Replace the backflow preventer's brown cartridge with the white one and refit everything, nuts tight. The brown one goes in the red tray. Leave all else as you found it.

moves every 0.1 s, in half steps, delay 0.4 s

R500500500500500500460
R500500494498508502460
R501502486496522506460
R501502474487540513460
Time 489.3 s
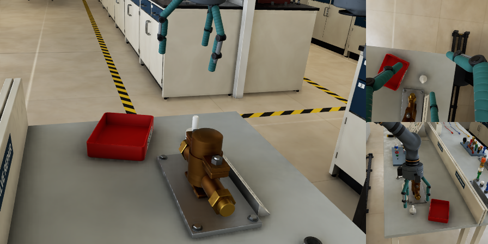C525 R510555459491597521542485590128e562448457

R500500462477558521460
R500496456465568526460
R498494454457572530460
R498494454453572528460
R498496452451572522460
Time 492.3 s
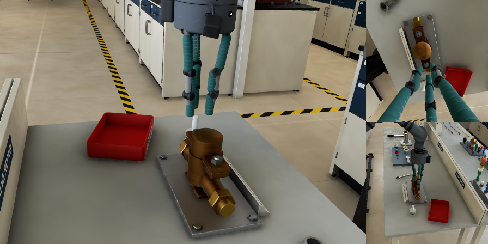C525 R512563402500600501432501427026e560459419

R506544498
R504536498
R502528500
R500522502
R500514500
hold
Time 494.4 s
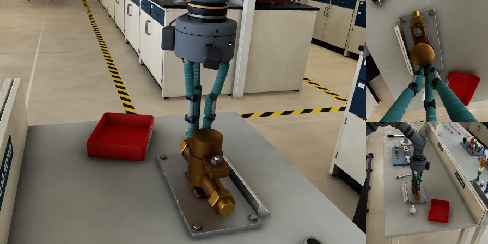C525 R513574402500600500433500426016e557464417

R500498500500466500500
R500498500500468500500
R500500500500480500500
hold
hold
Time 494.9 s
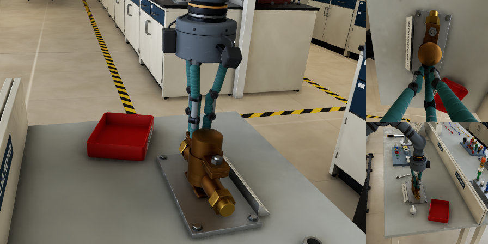C525 R513574402500600500464500407016e556464418

R500500500500500500510
R500500500500500500504
R500498500
R500494500
R500490500
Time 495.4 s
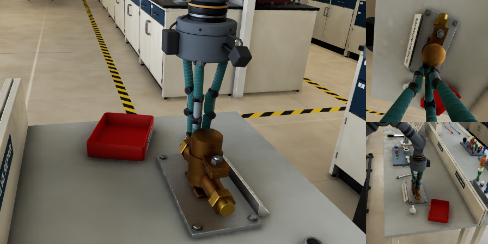C525 R513574402500600500479500402016e556463418

R500490500
R500494500
hold
hold
R500500500500500500492
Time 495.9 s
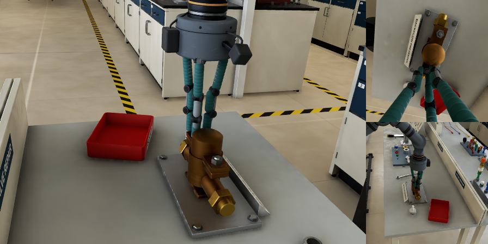C525 R513573402500600500479500402020e556463419

hold
hold
hold
R500504500
R500510500
R500512500500476500500
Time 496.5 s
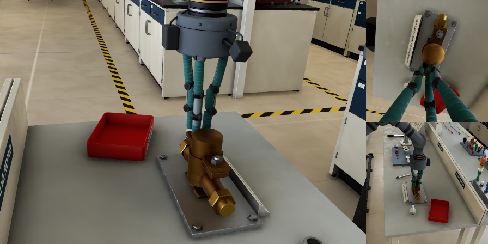C525 R513572402500600500479500402019e557462419

R500512500500432500500
R500512500502400498500
R500512500502390498500
R500512500500388498500
R500512500500390498500
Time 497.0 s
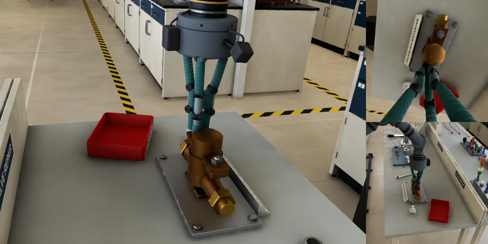C525 R513573402499600500480499402012e556463419

R500512500500388500500
R500512500500388500500
R500512500502390498500
R500512500502388498500
R500512500500388498500
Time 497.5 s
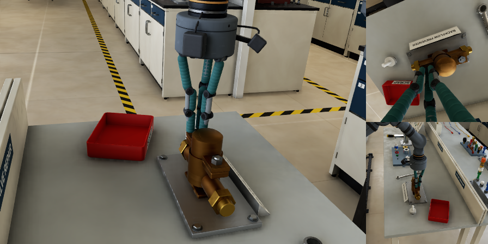C525 R513572402500600500566500425012e555462421

R500512500500388500500
R498512500500390500500
R498512500502390498500
R498512500502388498500
R498512500500388500500
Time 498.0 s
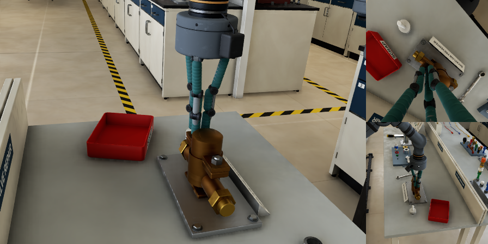C525 R513572402500600500596500527012e554462423

R500512500500412500500
R498512500500456500500
hold
hold
R498504500
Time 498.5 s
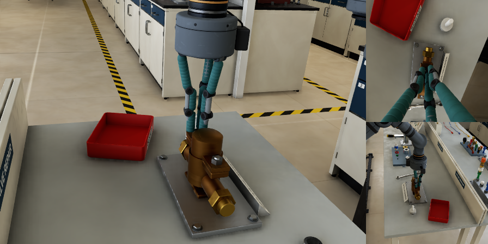C525 R513572402500600500527500596012e553463425

R500498500500508500500
R500498500500546500500
R500498500500586500500
R500498500500606500500
R500500500500610500500
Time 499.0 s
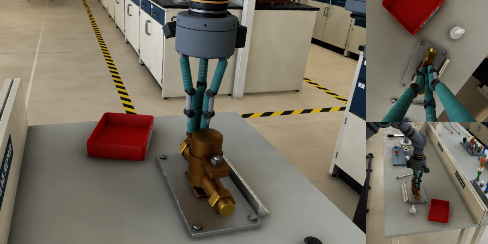C525 R513572402500600500508500600012e553463425

R500500500500608500500
R500500500500610500500
R500500500500610500500
R500502500500608500500
R500500500500610500500
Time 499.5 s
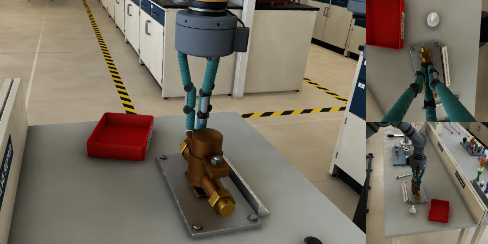C525 R513572402500600500566500575012e554462424

R500500500500610500500
R500500500500610500500
R500500500500608500500
R500500500500608500500
R500500500500610500500
